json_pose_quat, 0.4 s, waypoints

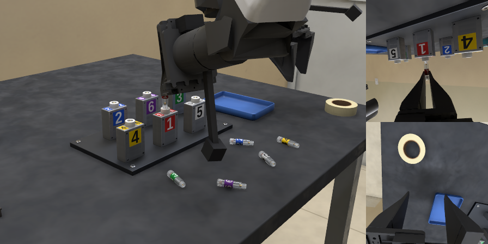R 397 -301 79, 2 0 -100, 1 100 0, 75. L 498 11 98, 83 -44 -34, 47 89 0, 9. Camera 132 534 295, 50 -78 -36, -84 -55 2
{"right": {"position": [0.397, -0.301, 0.079], "rotation": [0.011, 0.003, 1.000, 0.001], "gripper": 0.075}, "left": {"position": [0.498, 0.011, 0.098], "rotation": [0.557, 0.196, 0.795, -0.137], "gripper": 0.009}}

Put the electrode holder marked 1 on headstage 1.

{"right": {"position": [0.398, -0.302, 0.079]}, "left": {"position": [0.497, 0.011, 0.097], "rotation": [0.557, 0.198, 0.795, -0.139], "gripper": 0.000}}
